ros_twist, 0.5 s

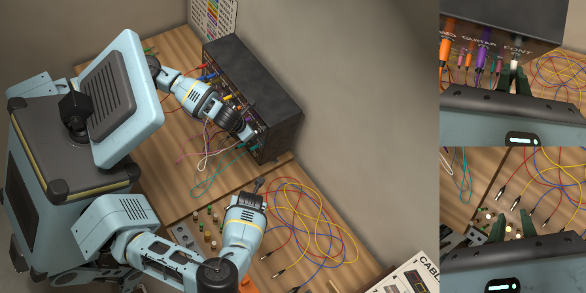R 472 -305 176, 26 27 -93, 70 -71 -1, 30. L 639 -84 220, 57 -1 -82, -1 -100 0, 12. Base. Camera 10 -743 1519, 32 43 -84, 84 -53 5

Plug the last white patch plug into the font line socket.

right_twist: {linear: {x: 0.000, y: 0.000, z: 0.000}, angular: {x: 0.00, y: 0.00, z: 0.00}}
right_gripper: {position: 0.030}
left_twist: {linear: {x: 0.024, y: 0.000, z: 0.001}, angular: {x: 0.00, y: 0.00, z: 0.00}}
left_gripper: {position: 0.000}
cmd_vel: {linear: {x: 0.000, y: 0.000}, angular: {z: 0.000}}
